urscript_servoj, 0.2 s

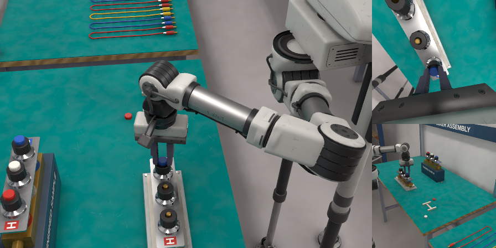R joints -82 104 73 122 69 96 66, 604 115 134, 0 0 -100, 94 -35 0, 21. Torso joints 576. Base. Camera 747 893 959, -18 -72 -67, -97 25 0
servoj([-1.4263, 1.8227, 1.2720, 2.1337, 1.2028, 1.6806, 1.1605])
rq_move(205)
set_torso([0.576])
set_base([0.000, 0.000, 0.0000])

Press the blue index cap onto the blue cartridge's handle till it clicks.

servoj([-1.4253, 1.8229, 1.2723, 2.1336, 1.2009, 1.6808, 1.1594])
rq_move(178)
